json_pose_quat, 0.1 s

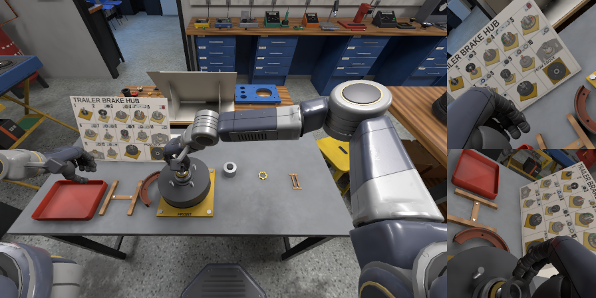R 442 151 194, 0 0 -100, 43 90 0, 30, tips 15 24 124, 23 69 125, 7 69 125, -10 43 56, -22 41 51. L 382 412 237, 0 0 -100, -100 0 0, 22, tips 15 -28 124, 21 -65 126, 4 -66 125, -13 -66 122, -28 -68 109. Base. Head 0 50. Camera 110 2 679, 64 0 -77, 0 -100 0
{"right": {"position": [0.442, 0.151, 0.194], "rotation": [0.001, 0.220, 0.976, 0.002], "gripper": 0.030, "thumb": [0.015, 0.024, 0.124], "index": [0.023, 0.069, 0.125], "middle": [0.007, 0.069, 0.125], "ring": [-0.010, 0.043, 0.056], "little": [-0.022, 0.041, 0.051]}, "left": {"position": [0.382, 0.412, 0.237], "rotation": [0.001, -0.706, 0.708, 0.001], "gripper": 0.022, "thumb": [0.015, -0.028, 0.124], "index": [0.021, -0.065, 0.126], "middle": [0.004, -0.066, 0.125], "ring": [-0.013, -0.066, 0.122], "little": [-0.028, -0.068, 0.109]}, "base": [0.000, 0.000, 0.000], "head": [-0.001, 0.871]}

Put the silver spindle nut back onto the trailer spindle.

{"right": {"position": [0.442, 0.151, 0.183], "gripper": 0.015, "thumb": [0.017, 0.050, 0.116], "index": [0.022, 0.056, 0.122], "middle": [0.006, 0.056, 0.120], "little": [-0.021, 0.041, 0.052]}, "left": {"position": [0.382, 0.411, 0.237], "thumb": [0.015, -0.028, 0.125], "middle": [0.004, -0.066, 0.126]}}
